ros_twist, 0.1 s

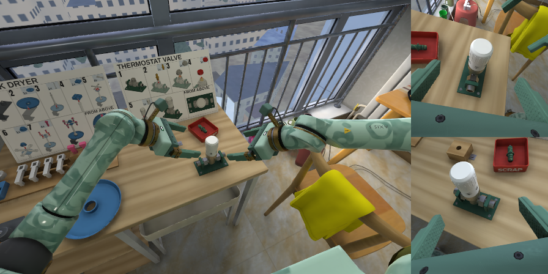R 462 -235 162, 57 46 -68, 63 -78 1, 105. L 509 -79 183, 13 -78 -61, -99 -15 -1, 105. Camera 149 -23 594, 64 -20 -74, -29 -96 0

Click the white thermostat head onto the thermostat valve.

right_twist: {linear: {x: 0.000, y: 0.000, z: 0.000}, angular: {x: 0.00, y: 0.00, z: 0.00}}
right_gripper: {position: 0.105}
left_twist: {linear: {x: -0.009, y: 0.065, z: 0.056}, angular: {x: 0.00, y: 0.00, z: 0.00}}
left_gripper: {position: 0.105}
